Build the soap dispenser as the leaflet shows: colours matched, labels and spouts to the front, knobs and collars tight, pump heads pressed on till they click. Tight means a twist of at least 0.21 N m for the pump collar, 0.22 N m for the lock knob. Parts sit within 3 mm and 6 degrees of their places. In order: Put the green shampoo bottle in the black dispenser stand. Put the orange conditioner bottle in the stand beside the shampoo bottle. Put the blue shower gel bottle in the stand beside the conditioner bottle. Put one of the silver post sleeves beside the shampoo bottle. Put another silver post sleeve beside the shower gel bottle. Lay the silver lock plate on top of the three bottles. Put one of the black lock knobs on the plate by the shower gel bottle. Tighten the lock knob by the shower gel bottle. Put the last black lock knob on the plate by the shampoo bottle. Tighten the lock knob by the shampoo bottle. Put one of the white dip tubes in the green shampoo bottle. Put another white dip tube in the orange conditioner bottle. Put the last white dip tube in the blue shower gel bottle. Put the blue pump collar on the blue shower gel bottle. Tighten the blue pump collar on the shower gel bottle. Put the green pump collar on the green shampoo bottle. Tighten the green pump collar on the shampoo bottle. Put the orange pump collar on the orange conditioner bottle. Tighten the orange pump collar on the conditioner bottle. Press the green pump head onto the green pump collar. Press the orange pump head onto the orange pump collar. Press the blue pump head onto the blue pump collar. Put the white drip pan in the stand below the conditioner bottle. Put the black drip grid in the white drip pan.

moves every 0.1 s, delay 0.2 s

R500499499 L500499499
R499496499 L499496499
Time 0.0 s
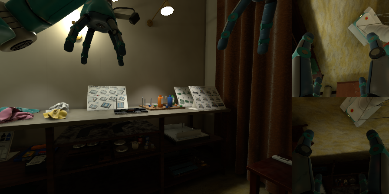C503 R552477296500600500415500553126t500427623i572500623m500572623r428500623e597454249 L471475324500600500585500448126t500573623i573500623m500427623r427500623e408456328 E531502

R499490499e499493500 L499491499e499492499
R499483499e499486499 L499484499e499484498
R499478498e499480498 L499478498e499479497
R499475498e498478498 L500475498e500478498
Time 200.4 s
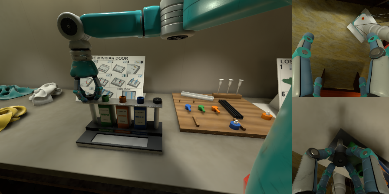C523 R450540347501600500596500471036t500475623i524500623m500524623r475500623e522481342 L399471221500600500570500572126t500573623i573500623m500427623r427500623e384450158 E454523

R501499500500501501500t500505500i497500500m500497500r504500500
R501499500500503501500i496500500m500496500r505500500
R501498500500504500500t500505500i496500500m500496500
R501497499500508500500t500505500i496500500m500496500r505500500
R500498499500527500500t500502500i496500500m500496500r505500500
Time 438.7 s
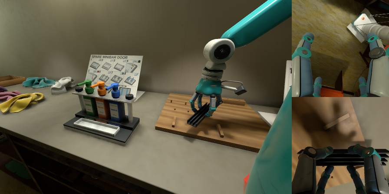C523 R554555346502600504400502504044t500471623i529500623m500529623r470500623e606454328 L399472221500600500570500572126t500573623i573500623m500427623r427500623e384450158 E454523

R457501477501513501500
R455500479501513501500
R454500481501513501500
R454500482502513501500
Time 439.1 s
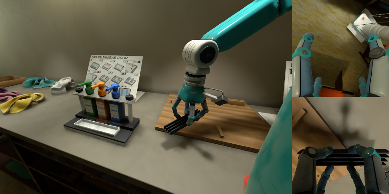C523 R536556336502600506403501523044t500471623i529500623m500529623r470500623e595463338 L399473221500600500570500572126t500573623i573500623m500427623r427500623e384450158 E454523

R454500483502514500500
R453499485501513501500e450518513
R453499487501513501500
R453499489502513501500
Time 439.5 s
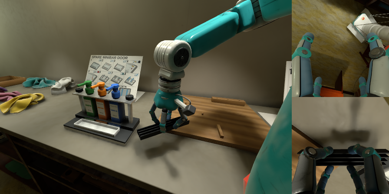C523 R518557329502600507408499539044t500471623i529500623m500529623r470500623e576474347 L399472221500600500570500572126t500573623i573500623m500427623r427500623e384450158 E454523

R452500490502513501500
R451500493501513501500
R451500494501512501500
R452499496502512502500
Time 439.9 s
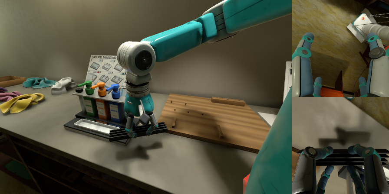C523 R494558323504599510419497559044t500471623i529500623m500529623r470500623e553482349 L399473221500600500570500572126t500573623i573500623m500427623r427500623e384450158 E454523

R452499499502513502500
R452501502502513501500
R453502508502512501500e460504485
R456502515502512502500
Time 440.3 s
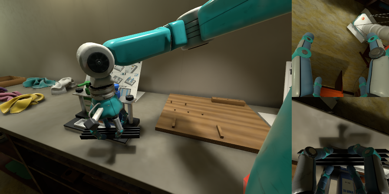C523 R472559322504599511432495573044t500471623i529500623m500529623r470500623e534487346 L399473221500600500570500572126t500573623i573500623m500427623r427500623e384450158 E454523

R465503524502512502500
R480504532502511502500
R493504532501509502500
R501503526501507501500
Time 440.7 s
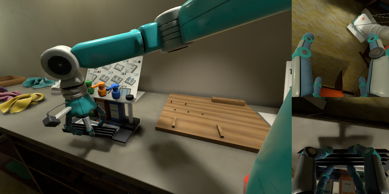C523 R454560329505599513447492585044t500471623i529500623m500529623r470500623e519489339 L399472221500600500570500572126t500573623i573500623m500427623r427500623e384450158 E454523

R504501517501505501500
R503499507501502501500
hold
hold
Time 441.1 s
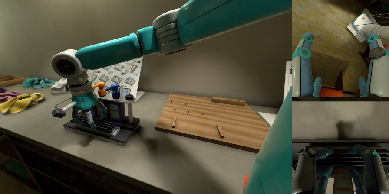C523 R452562340505599513457490590044t500471623i529500623m500529623r470500623e519490339 L399472221500600500570500572126t500573623i573500623m500427623r427500623e384450158 E454523

hold
hold
R501499501
R502501503
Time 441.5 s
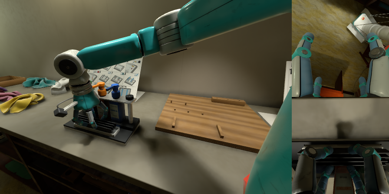C523 R452562341505599514457489590044t500471623i529500623m500529623r470500623e519490339 L399472221500600500570500572126t500573623i573500623m500427623r427500623e384450158 E454523

R503502503
R502502503
R501503501i484501495m499483494r516501494
R500504499
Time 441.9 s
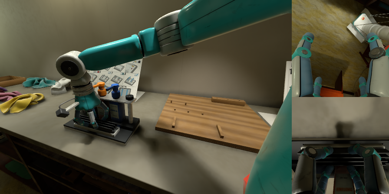C523 R453564342505599514457490590044t500471623i529500623m500529623r470500623e520491339 L399472221500600500570500572126t500573623i573500623m500427623r427500623e384450158 E454523

R500503499
R501503500
R501504500
R501498499
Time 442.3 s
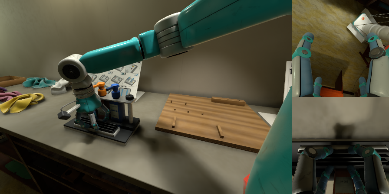C523 R453566342505599514457490590044t500471623i529500623m500529623r470500622e520492339 L399472221500600500570500572126t500573623i573500623m500427623r427500623e384450158 E454523

hold
hold
hold
hold
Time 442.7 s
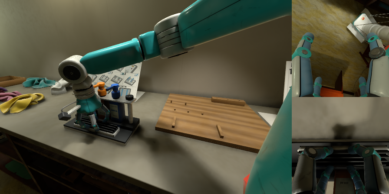C523 R453566342505599514457489590044t500471623i529500623m500529623r470500622e520492339 L399472221500600500570500572126t500573623i573500623m500427623r427500623e384450158 E454523

hold
Rt500510497i485501495m499484495r515501495
R500499500500500499500t500505499i493501498m500492498r507501498
Rt500499500i500500501m500500501r500500501
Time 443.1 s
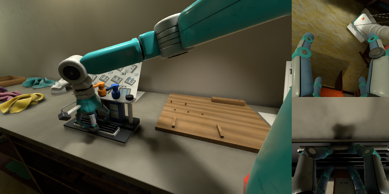C523 R453566342505599514457489590044t500471623i529500623m500529623r470500622e520492339 L399472221500600500570500572126t500573623i573500623m500427623r427500623e384450158 E454523

Rt500499500i502500500m500501500r499500500
Rt500497500i503500500m500502500r498500500
Rt500497500i504500500m500503499r497500499
Rt500495499i506500500m500506499r495500499
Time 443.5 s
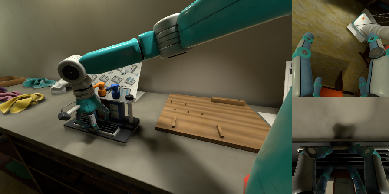C523 R453566342505599514457490590048t500470623i530500623m500531624r469500623e519492338 L399472221500600500570500572126t500573623i573500623m500427623r427500623e384450158 E454523

Rt500495500i507500501m500506500r495500500
Rt500497500i508500501m500504500r497500501
Ri504500500m500501500
Ri500500499
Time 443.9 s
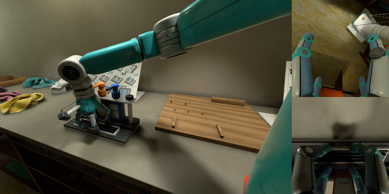C523 R453566342506599514457490590058t500465623i535500623m500536623r464500622e519492338 L399472221500600500570500572126t500573623i573500623m500427623r427500623e384450158 E454523

Ri499500500
Ri499500500
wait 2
R501496499
R501494499
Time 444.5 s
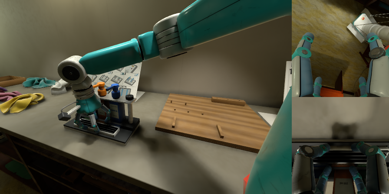C523 R453567342506599514457490590060t500464623i537500623m500537623r463500623e519492338 L399472221500600500570500572126t500573623i573500623m500427623r427500623e384450158 E454523

R498493492
R493494481
R489490468
R486485458
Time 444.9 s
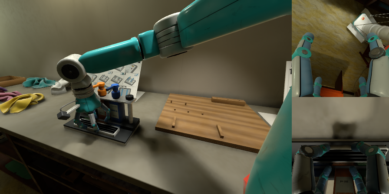C523 R453565341506599514457490590060t500464623i537500623m500537623r463500623e519492338 L399472221500600500570500572126t500573623i573500623m500427623r427500623e384450158 E454523

R485476457499500501500
R487466463498500501500
R491457473496500501500e492479499
R495451482494500502500e496475503
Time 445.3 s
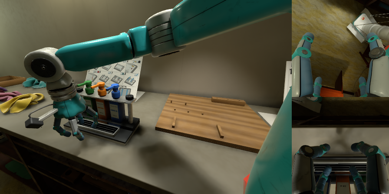C523 R447559325505599513457490590060t500464623i537500623m500537623r463500623e513491335 L399472221500600500570500572126t500573623i573500623m500427623r427500623e384450158 E454523

R497447489494500502500
R498447492494499502500
R499454493495499502500
R500465495496500501500
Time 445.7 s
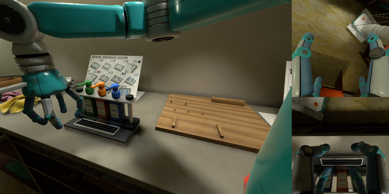C523 R443539316502600506458495590060t500464623i537500623m500537623r463500623e511481336 L399472221500600500570500572126t500573623i573500623m500427623r427500623e384450158 E454523

R500478497497500501500
R500490499
R500497500500500500500
hold
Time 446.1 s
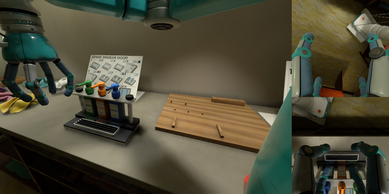C523 R443525314500600500457500590060t500464623i537500623m500537623r463500623e511475337 L399472221500600500570500572126t500573623i573500623m500427623r427500623e384450158 E454523

hold
hold
hold
hold
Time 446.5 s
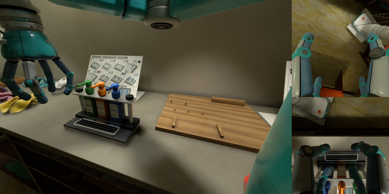C523 R442524314500600500457500590060t500464623i537500623m500537623r463500623e511474336 L399472221500600500570500572126t500573623i573500623m500427623r427500623e384450158 E454523

hold
hold
hold
hold
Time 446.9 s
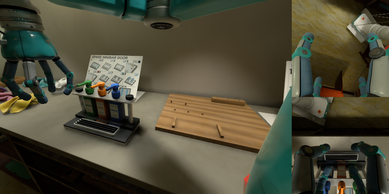C523 R442524314500600500457500590060t500464623i537500623m500537623r463500623e511474336 L399472221500600500570500572126t500573623i573500623m500427623r427500623e384450158 E454523

hold
hold
hold
hold
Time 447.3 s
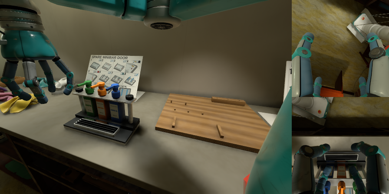C523 R442524314500600500457500590060t500464623i537500623m500537623r463500623e511474336 L399472221500600500570500572126t500573623i573500623m500427623r427500623e384450158 E454523

done
